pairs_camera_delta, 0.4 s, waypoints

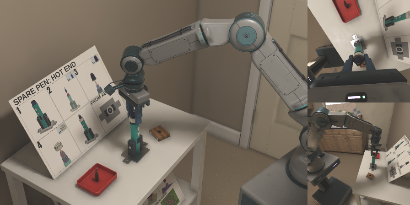R -64 49 1592, 0 80 60, -61 -48 64, 34. Camera 1151, 0 -80 -60

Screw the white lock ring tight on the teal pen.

position x=-1 y=-1 z=-2 rotation rx=+0.0 ry=+2.8 rz=+2.1 grip=+15
